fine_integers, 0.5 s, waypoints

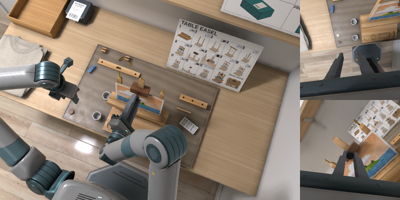R 512 66 309, 97 8 -23, -16 -51 -85, 23. L 390 298 366, 0 0 -100, 7 -100 0, 44. Camera 235 -135 1455, 25 12 -96, 43 -90 0
51197,6568,30884,-18124,9617,-13612,2305,38954,29823,36605,-31375,-1098,2,4380

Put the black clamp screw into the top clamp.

51612,6591,30827,-18114,9618,-13614,1348,38934,29849,36608,-31358,-1097,-20,4380
